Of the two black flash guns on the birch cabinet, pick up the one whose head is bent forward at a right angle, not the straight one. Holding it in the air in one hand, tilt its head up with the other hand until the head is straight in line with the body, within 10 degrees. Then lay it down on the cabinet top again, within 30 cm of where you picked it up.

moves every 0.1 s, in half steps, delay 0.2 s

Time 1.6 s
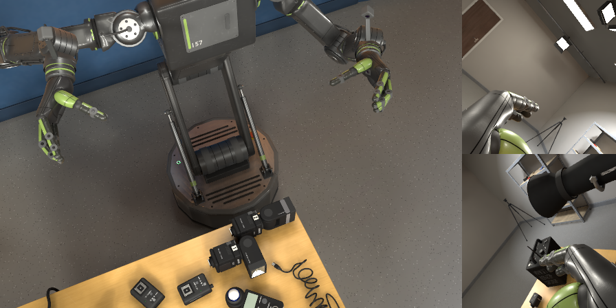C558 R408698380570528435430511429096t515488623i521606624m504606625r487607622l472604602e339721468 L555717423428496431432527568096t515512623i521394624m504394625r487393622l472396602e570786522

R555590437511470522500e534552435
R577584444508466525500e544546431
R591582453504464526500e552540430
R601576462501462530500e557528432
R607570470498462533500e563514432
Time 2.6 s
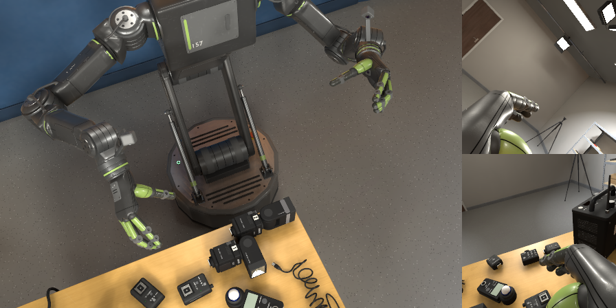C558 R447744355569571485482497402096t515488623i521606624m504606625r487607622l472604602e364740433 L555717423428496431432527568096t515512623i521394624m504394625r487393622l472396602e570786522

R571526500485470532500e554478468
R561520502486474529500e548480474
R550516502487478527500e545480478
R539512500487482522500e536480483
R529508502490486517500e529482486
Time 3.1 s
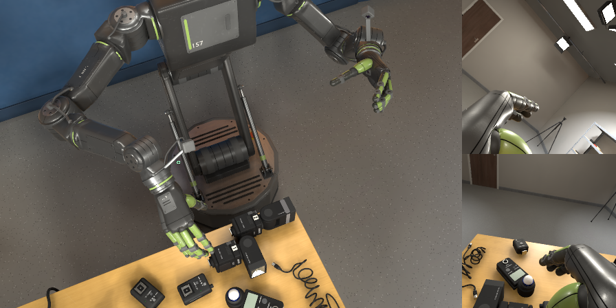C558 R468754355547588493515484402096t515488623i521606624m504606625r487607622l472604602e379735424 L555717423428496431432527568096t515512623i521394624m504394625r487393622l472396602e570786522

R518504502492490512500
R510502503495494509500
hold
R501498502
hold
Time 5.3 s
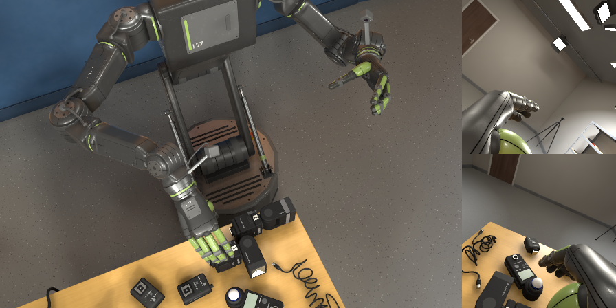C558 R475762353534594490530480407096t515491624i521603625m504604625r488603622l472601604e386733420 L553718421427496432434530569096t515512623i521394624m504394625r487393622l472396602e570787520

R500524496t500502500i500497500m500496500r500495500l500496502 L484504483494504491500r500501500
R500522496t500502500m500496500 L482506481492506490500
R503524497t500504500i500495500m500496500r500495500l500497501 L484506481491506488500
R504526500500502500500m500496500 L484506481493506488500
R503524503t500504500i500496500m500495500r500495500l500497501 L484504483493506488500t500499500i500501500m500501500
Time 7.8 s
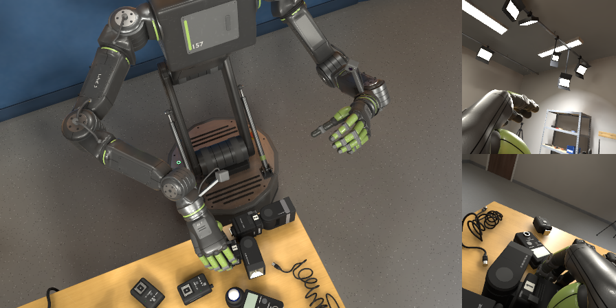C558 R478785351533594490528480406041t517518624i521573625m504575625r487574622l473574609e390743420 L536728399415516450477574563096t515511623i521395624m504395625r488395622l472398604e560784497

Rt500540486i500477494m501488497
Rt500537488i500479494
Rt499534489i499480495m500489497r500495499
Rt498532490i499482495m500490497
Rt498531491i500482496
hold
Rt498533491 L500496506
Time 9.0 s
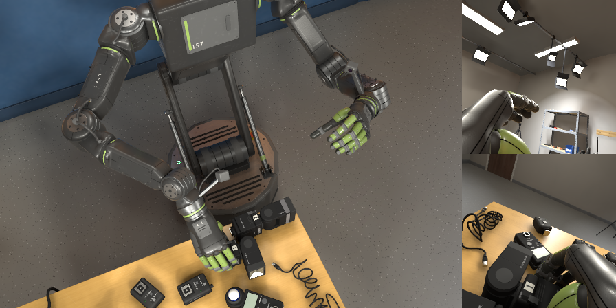C558 R478785351533594490528480406042t516517625i521573626m504574625r487574622l473574609e390743420 L536728399415517450479575563096t515511623i521395624m504395625r488395622l472398603e560784497

R499490503t499536489 L492502497496502495500
R499478503t499537488m501490497 L487508488494504491500m500501500r500501500
R501458502i500480495l501499500 L479514480491506488500
R501438502499498498500 L473518476489508483500
R499420503502496495500 L473518474487510479500
R498408505503492492500 L473518474484512476500i500501500m500501500l500501500
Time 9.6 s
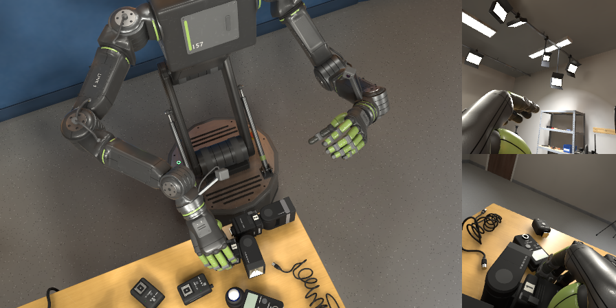C558 R478781351533594490528480406041t514518624i521573626m504574625r487574622l473574609e389742420 L533730396415520452485579560096t515510624i521396625m504396625r488396622l472397603e557783493

R499416509507486486500t503535490i499481495r501495499l499500500 L473518476484512476500
R501430514512480480500 L474518478484512476500t500499500r500501500l500501501
R506446526513478478500t504534490i499482495l499499500 L472518479484512476500l500502501
R511458534510478477500t505533490 L472516479485512478500m500501500l500502501
R515470543512476476500 L472516479484512476500l500499500
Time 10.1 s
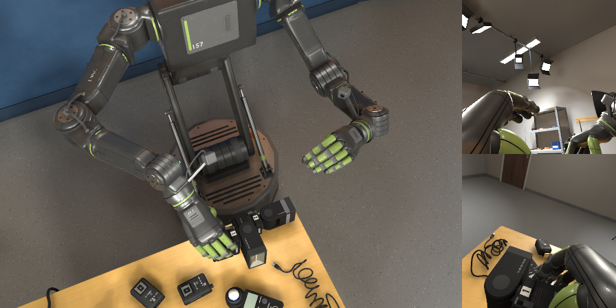C558 R478762353543590500536483408041t512518624i521573626m505574625r488574622l473574609e387735420 L526736388415532457508587549096t515509624i521398625m504397625r488396622l472398603e553777483

R518480546513478478500t505532491m500491498l500498500 L470518478484512476500i500501500l500500501
R520486550512480480500 L468518480485510478500l501500500
R520490550510482481500 L470516484488508481500l501500500
R517492543507486486500 L474512489492506486500l500498499
R513494533504490490500 L480508493494504491500
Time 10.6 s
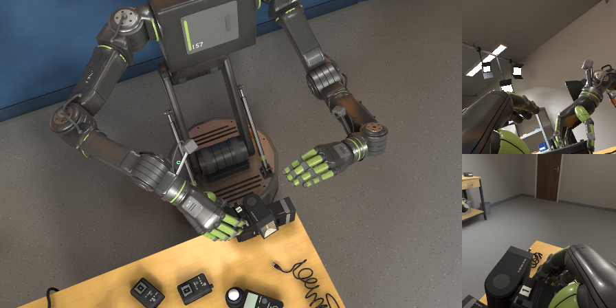C558 R483755364558579519550483415041t513517624i521573626m505574625r488574622l472572609e384739422 L518742381419544461532589533096t515509624i521399625m504398625r488397622l472400605e549769474

R508494520502494495500 L491504499496502495500
hold
Rt505532491l500498500 L501498504500500500500
hold
hold
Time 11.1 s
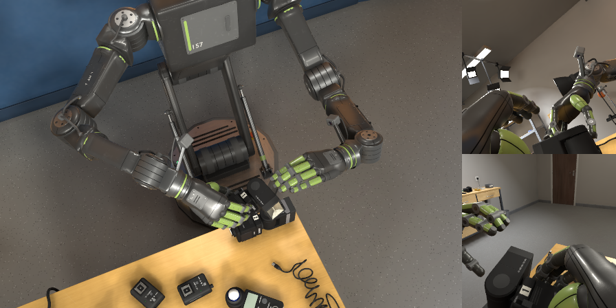C558 R486754371562573527556483419041t513517624i521573626m505574625r488573622l472572609e383742422 L514745379421548462540587528095t515509624i521399625m504398625r488397622l472398604e546765471

hold
hold
hold
R502494506 L502496506
hold
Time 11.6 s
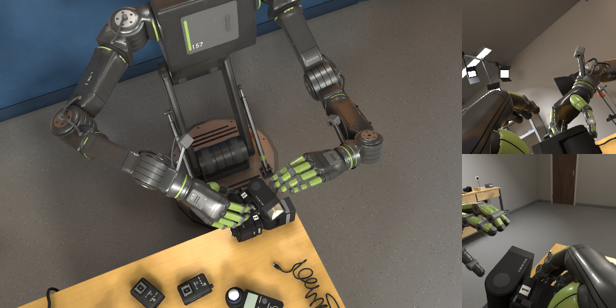C558 R486754371562573527556483419041t515517624i521573626m504574625r488573621l472571609e383742422 L514745379421548462540587528095t515509624i521399625m504398625r488397622l472398604e546765471

hold
hold
L500504500497502503500
L497512497491506506500
R501496502 L494520491484510509500
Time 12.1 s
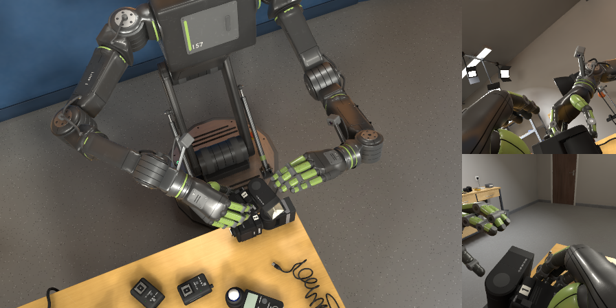C558 R486754371562573527556483419041t515517624i521573626m504574625r488573621l472571609e383742422 L514745379421548462539588528095t515509624i521399625m504398625r488397622l472398604e546765471

L492524490481512512500t500497501i500502501r500503500l500502501
L486522491485512510500i500502500m500502500
L481514497490508506500r500502500e480402461
L486504503m500502500e485422474
L497500508498500501500e493460492
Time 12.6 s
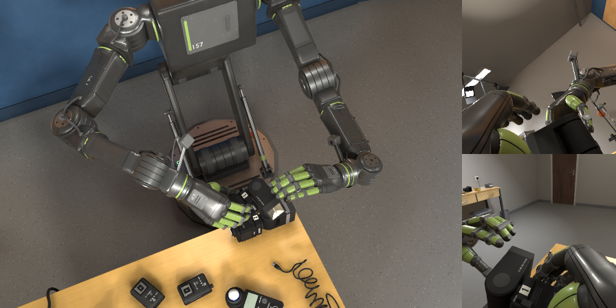C558 R487754371562573527556483419041t515517624i521573626m504574625r488573621l472571609e384742422 L512751375414536464533593512091t515506625i521401625m504399625r488400622l473400605e541755465

Le497490499
L500498511
hold
hold
R499494507501500497500 L500498506501498497500e503534512
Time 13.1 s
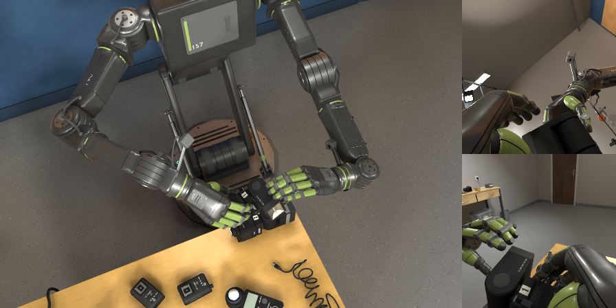C558 R486754371562573527556483419041t515517624i521573626m504574625r488573621l472571609e384742422 L511751375413534464533594511090t515506625i521401625m504400625r488400622l473401605e539744461

R496492512501498497500 L498496512501496497500e507582523
R496492517501496497500 L493494526501496497500e509606539
R493490526503492497500 L487490542501494497500
R489486532502490495500 L484484547501492497500
R490486528502492495500 L486486540501492497500
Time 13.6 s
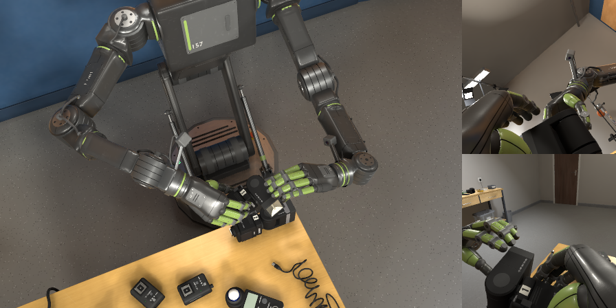C558 R486754373563572529557483420041t515517624i521573626m504574625r488573621l472571609e382742423 L509751377415537463535593513090t515506625i521401625m504400625r488400622l473401605e541759466

R492490523 L490488528
R498492512502498499500 L495494515499498498500
hold
hold
R501496504 L501496504
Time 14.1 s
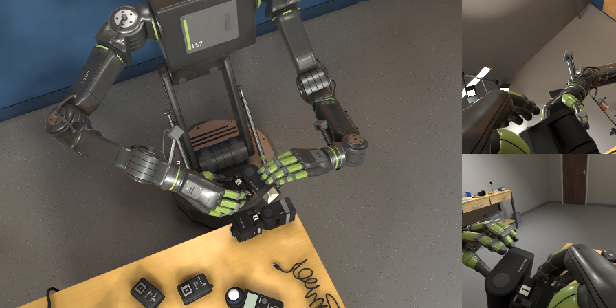C558 R484752378563570534560483422041t515517624i521573626m504574625r488573621l472571609e379743424 L506749384418539459536592516090t515506625i521401625m504400625r488400622l473401605e542774475

hold
hold
L500496504
L500496504
hold
hold
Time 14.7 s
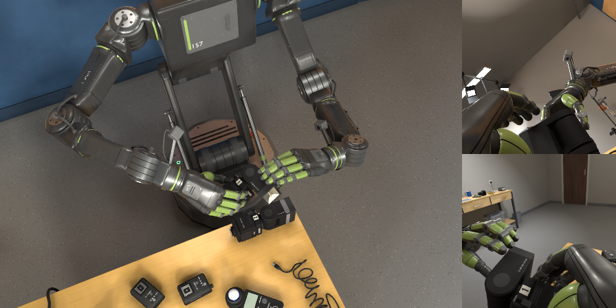C558 R484752378563570534561483422041t515517624i521573626m504574625r488573621l472571609e379743424 L506749384418539459536592515090t515506625i521401625m504400625r488400622l473401605e542774475

L494500502501500502500
L489502500t500499500i500502500r500502500l500501501
L488504498t500494501i500505501m500502500
L488504498t500497499i500503500m500505500r500504500l500502501
L488504498501502502500t500495501i500504501m500502501l500502501
L488504498t500484501i500510501m500505500r500503500
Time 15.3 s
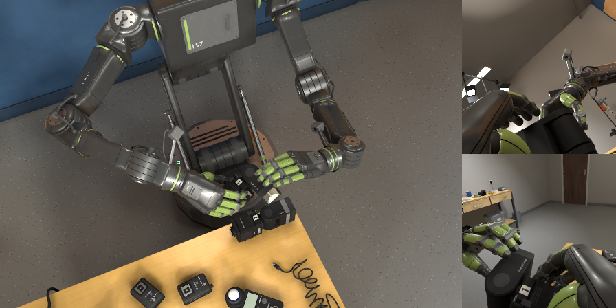C558 R484752378563570534561483422041t515517624i521573626m504574625r488573621l472571609e379743424 L504750383417539459536592516085t515502625i521404626m504401625r488401622l473402606e541775475

L491502499t500497500i500502500m500501500
L494500500t500490500i500504500m500504500
L496500501t500504500i500498500m500501500r500506500l500505502
Rt505532491m500492498r500498500l500498500 L499498503t500507499i500496500m500499500r499500500l500501500
Lt500510498i500495499m500499500r500499500l500499500
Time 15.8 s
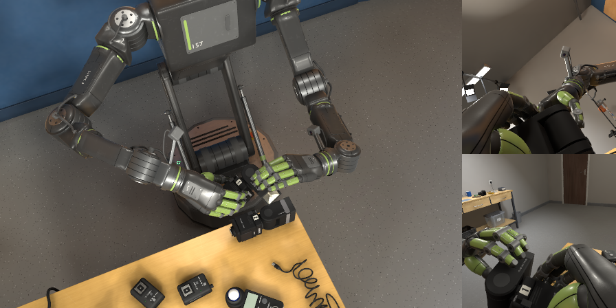C558 R484752378563570534560483422041t515517624i521573626m504574625r488573621l472571609e379743424 L501752382417538460535592516069t515492626i521411626m504407626r488405622l473404607e539774474

Lt500502499i500503499m500506500r500506500l500507501
Lt500491500i500510500m500512500r500512500l500511502
Lt500488500i500512500m500512500r500512500l500510502
Lt500490500i500504500m500505500r500505500l500505500
Rt502532491r500497500 Lt500495500i500502500r500501500l500502500
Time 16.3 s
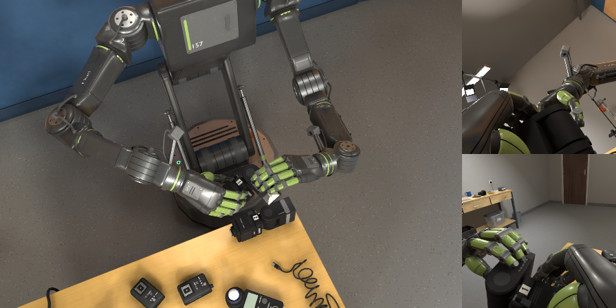C558 R484752378563570534561483422041t516517625i521573626m504573625r488572622l472569609e379743424 L501752382417538460535592516065t515495625i521414626m504415626r487415622l473415609e539774473

R499494503499500498500 Lt501477498i500510499m500506498r500503500
Lt502461493i500520498m500511498r500505499
Lt503456490i499523497m500513497r500506499
Lt503455488i499525496m500516497r501507499l500502500
R501494504 Li499526496l500503500
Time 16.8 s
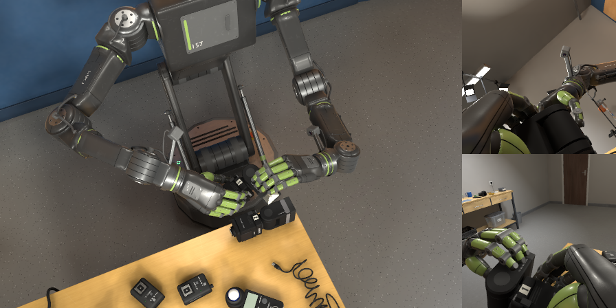C558 R484752378563569534561483422041t516517625i521573626m504573625r487572622l472569609e379743424 L501752382417538460535592516060t516491625i521416625m504416625r487416621l473418609e539774473

hold
Lt502459490i500525496
Rt501532491r500496499l501499500 Lt501462492i500523497m501515498r500506500
Lt501466494i500520498m501513498
Lt500469495i500518498m500512498r500505500
L501498504t500472495i500517498
L501500504t500473496m500511498
Lt500470495i499518498m500512498
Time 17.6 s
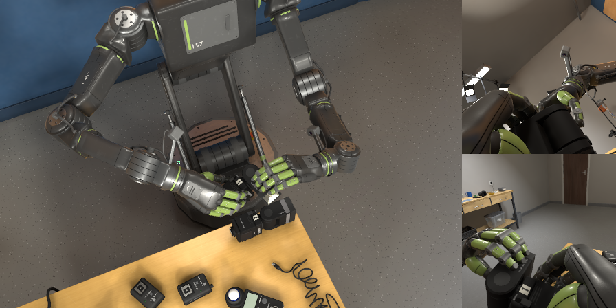C558 R484752378563569534561483422041t516517624i520573626m504573625r487571622l473569610e379743424 L501751382417538460535592516060t516491625i521416625m504416626r487416622l472421609e539774473

Lt500467494i499519498m500513498
L501498504t501465493i499520497
hold
Le511494500
Rt500532491l500499500 Le525490503
Lt501466494e534486504
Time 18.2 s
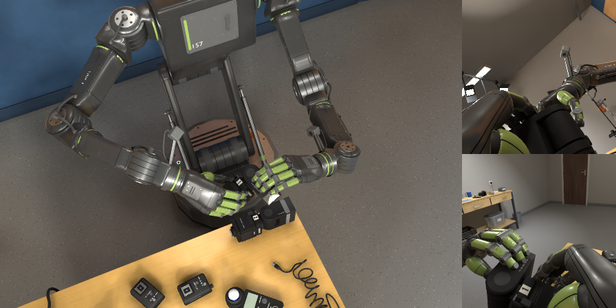C558 R484752378563569534560483422041t516517624i520573626m504573625r487571622l473569610e379743424 L501752382417538460535592515060t516491624i520416625m504416626r487416622l472421609e539774473

L503496503e534482504
Le532480505
Lt500467494i500519498e531478503
Le529478503
L502498506497496499500e526486505
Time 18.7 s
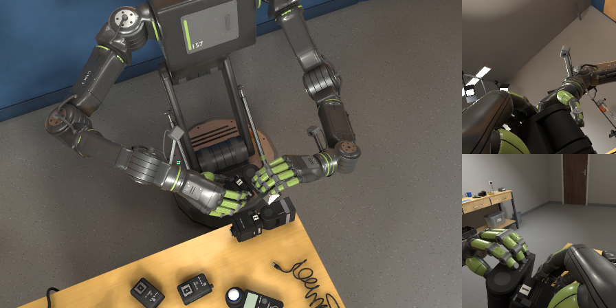C558 R484752378563569534560483422041t516517624i520573626m504573625r487571622l472569610e379743424 L501752382417538460535592516060t516491625i521416625m504416626r487416622l472421609e547771475

L503496507497490499500e518504512
L504496509497484497500e511522522
L507496512492476497500e513534533
L508494514490468497500
L509494516490464496500
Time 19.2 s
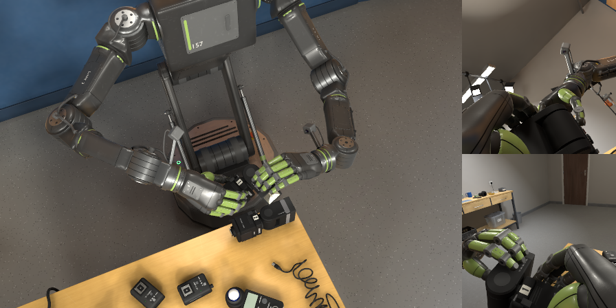C558 R484752378563569534561483422041t515517624i520573626m504573626r487572622l472569610e379743424 L502752382421539452535592516060t515491624i521416625m504416626r487416622l472421609e553771479

L507494517490462496500
L507494517490462496500
Rt500531491l499499499 L505494517490462496500
L504496516488462496500
L504494516488462496500
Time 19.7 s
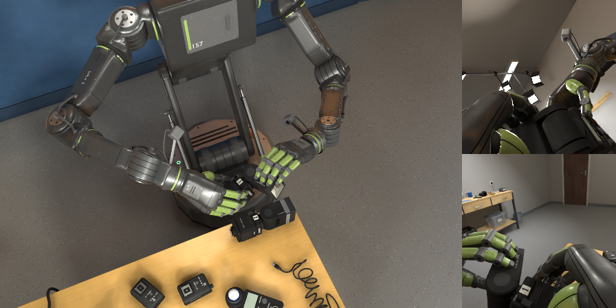C558 R484752378563569534561483422041t515517624i520573626m504574626r487572622l472569610e379743424 L503751385442536427533592519060t516491624i521416625m504416626r487416622l472421609e558780491

Rt500532491 L500494517490462496500
L500492517488462496500e552452507
L500492517488464496500e536458499
L498492516488462496500
L498494516490462496500
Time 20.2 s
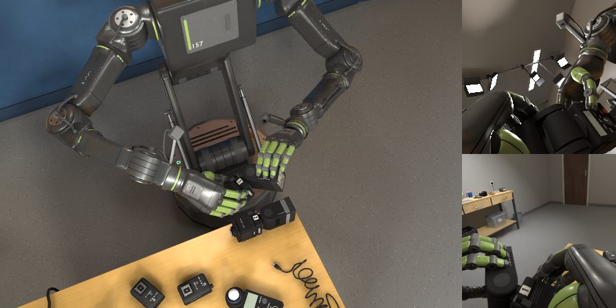C558 R484752378563569534561483423041t515517624i520573626m504574626r487572622l472570609e380743424 L504751388471529409530593520060t515491624i521416625m504416626r487416622l472421609e567777497

L496494517490464496500t500468494i499518498m501512497
Rt501531492r501496499l500498500 L495494515490462496500
L495496515488462496500
L493496516488462496500
L494496513488464496500
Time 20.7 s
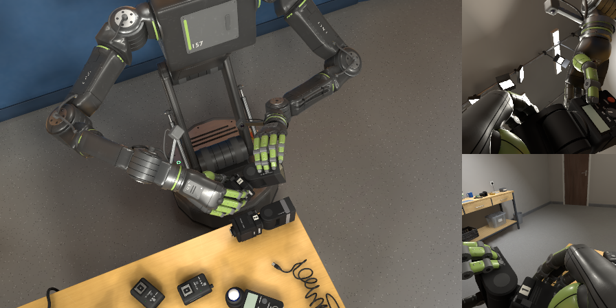C558 R484752378563569534561482423041t515517624i521573626m504574626r487572622l472570609e380743424 L503750391505521402527594521060t515491624i521416625m505416626r487416622l472421609e566776494

L492496512488464496500
L492496512488462496500
L492496512490462496500
L491496510490462496500
L491498510488464496500
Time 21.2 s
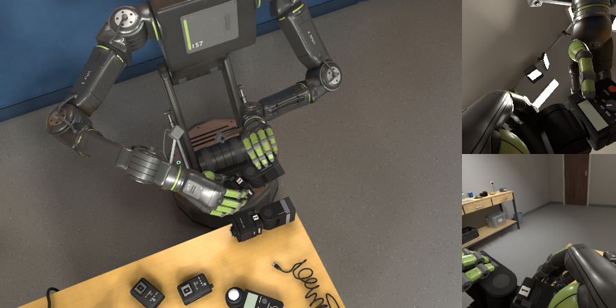C558 R484752379563569534561482423041t514517625i521572626m504573626r488572622l472570609e380743424 L502751393537510408524595520060t516492624i521416625m505416626r487416622l472421609e552784490

L493498509490470497500
L497496508493476499500
L499496507494484500500
hold
Rt503532492i500484496m500493499r500497499 L501494504498498501500
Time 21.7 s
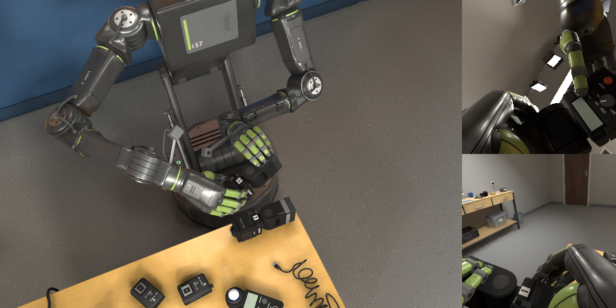C558 R484752379563569534561482423041t514517625i521572626m504573626r488572622l472570609e380743424 L500751395560502420522595520060t516492624i521416625m505416626r487416622l472421609e538788486

hold
hold
Rt504530492i499485496m500493498 Lt500482499i500510500m500507499r500503500
Lt500498500i500501500m500501500r500501500
Rt504529493m500494498r500498500 Lt500502500i500498500m500498500r500498500l500498500
Rt504531492 Lt499503500i499496500m500496500r500496500l500495500
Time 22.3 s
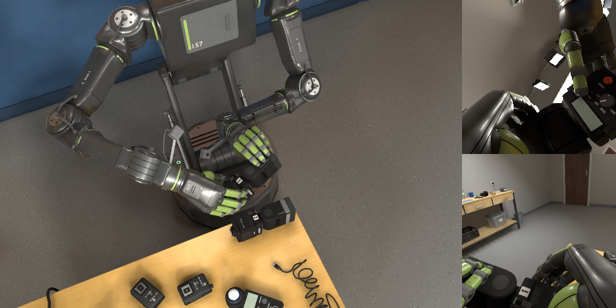C558 R484752379563569534561482423041t514516624i521572626m504573626r488573622l472570609e380743424 L500751395562502421522596519061t516492625i522416625m505416626r487416622l472421609e536788485

Rt504532492i500484496m500493498r500497500 Lt499508500i499491500m500491500r500490500l500490500
Rt504532491r500497499 Lm499492500r500493500l500487498
Rt504533491i500483495r500497499 Lt500503500i500497500m499497500l500492498
L501498504t500499500
hold
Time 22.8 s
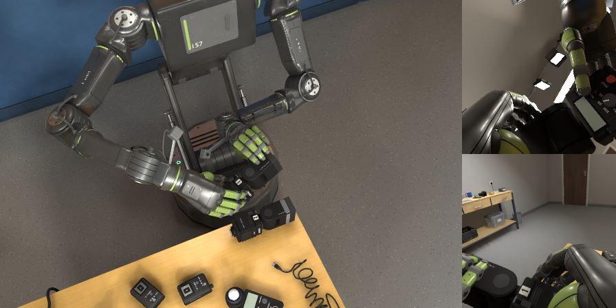C558 R484752378563569534561482422041t515517625i521572626m504573626r487572622l472569609e379743424 L500750395562502421521596519079t515501625i521407626m505407626r487408622l472407608e536788485

hold
Rt504534490i499482495 Lt500499500
hold
hold
L497496510m500499500r500499500l500498499
L493496520t500502500i500498500m500497500r500497500l500496498
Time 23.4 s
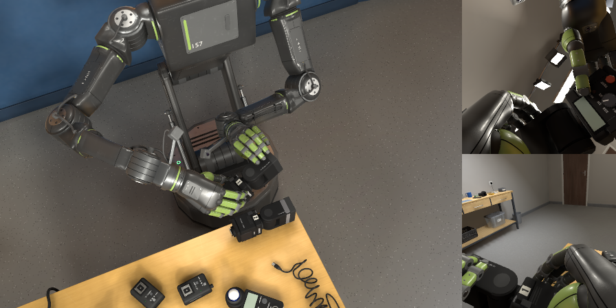C558 R484752378563570534561482422041t515517624i520573625m504573626r487572621l472569609e379743424 L500751395562502421521596519077t515499625i521407626m504408626r487407622l472407608e536789485

L490496528
L489496532t500504500i500496500m500496500r500496500l499494498
L493494537500506500500e515504511
L499494541503514501500t500504500i500496500m500496499r500496500l499495498
L508496546505520502500
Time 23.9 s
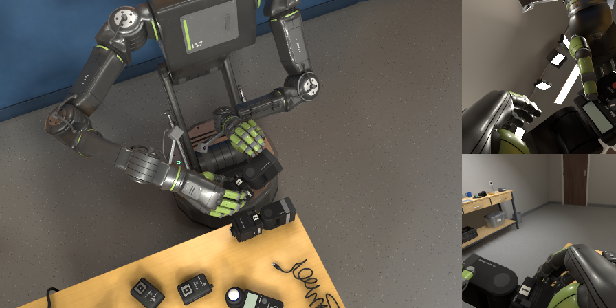C558 R484752378563569534561482422041t515517624i520573625m504573626r487572621l472569609e379743424 L498750401561502421522596519084t515503625i521404626m504404626r487403622l472404607e535790487

L516498550508524503500
L522496549508526503500
L524496544506526504500
L521498537503520503500
Rt502533491m501492498l501499500 L516498528503512501500
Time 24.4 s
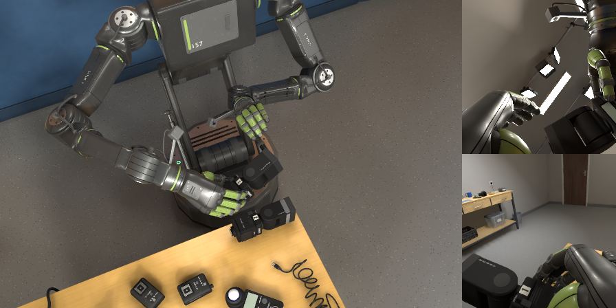C558 R484752378563570534561482422041t515517624i520573625m504573626r487572621l472569609e379743424 L500750412543508410523595520090t515506624i521401626m504400625r487400622l472401605e548791496

L509498518503506501500
hold
hold
hold
R497496488499502503500t503532492
R496498467499506507500
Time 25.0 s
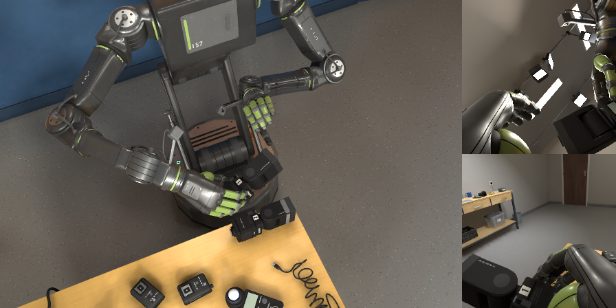C558 R484752378563569534560483422041t515517625i520573625m505573626r487572621l472569609e379743424 L503750417536511407524595521090t515506624i521401626m504400625r487400622l472401605e557790503

R493500445499514513500
R491502428497518519500
R487502419494522522500
R488508421494524524500e541466484
R492532430494524524500t503531492i500483496m500493498r500498500l500499500e542478486
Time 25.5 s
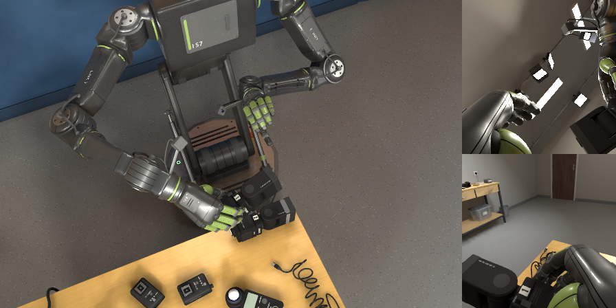C558 R482753366559576528555487418041t515517625i520572625m505573626r487572621l472569609e385740422 L503750417536511407524595521090t515506624i521401626m504400625r487400622l472401605e557790503

R492556443496522521500e537498490
R496580467497514514500e522518496
R500586489
R501578502
R500562504
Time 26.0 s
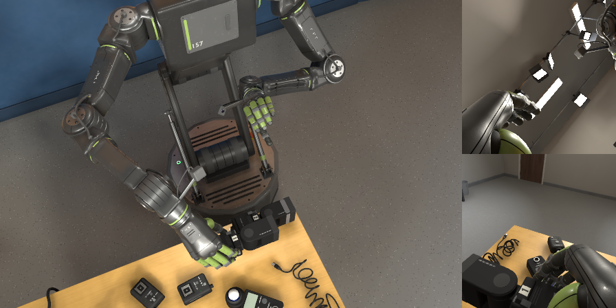C558 R479766349548587515541493409041t515517625i521573626m504573626r487572622l472569609e393737419 L503750416536511407524595521090t515506624i521401626m504400625r487400622l472401605e557790503

R500540504
R501526504
R501512504
R501506504
hold
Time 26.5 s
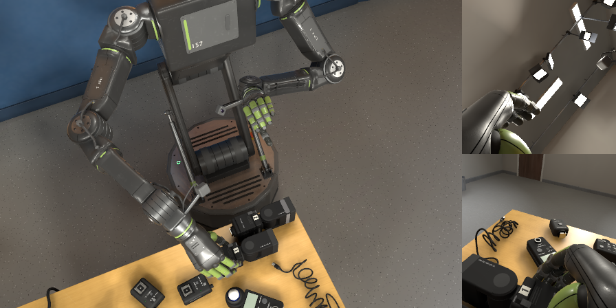C558 R479782348547587514541493409041t515517625i521573626m504573626r487572622l472569609e394744419 L503750417536511407524595521090t515506624i521401626m504400625r487400622l472401605e557790503

hold
R501500504t502524495i500487497m500495499
Rt500508499i500496499m500498499r500499500l500499500
Rt500499500i500501500m500501500r500501500l500501500
Rt500497500i500503500m500503500r500504500l500504500
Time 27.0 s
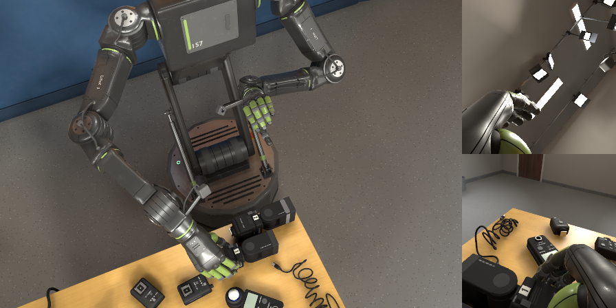C558 R479783348547587514541492409042t515517625i521573626m504573626r487572622l472569609e394745420 L503750417536511407524595521090t515506624i521401626m504400625r487400622l472401605e557790503

Rt500496500i500505500m500505500r500506500l500506500
R499498503t500492499i500511500m500510500r500510500l500515500
Rt500495500i500508500m500507500
Rt500498500i500504500
Rm500501500r500502500l500503500
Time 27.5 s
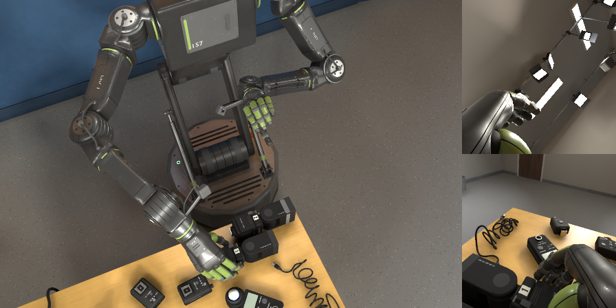C558 R479784348547587514541493409058t515509624i521582626m504582625r487581622l472582609e394745420 L503750417536511407524595521090t515506624i521401626m504400625r487400622l472401605e557790503

R499490503t500501500
R497480503t500499500i500502500m500503500r500503500l501501500
R496468501l500502500
R494460500t500496500i500504500m500504500r500504500l500502500
R491456499t500497500l500501500
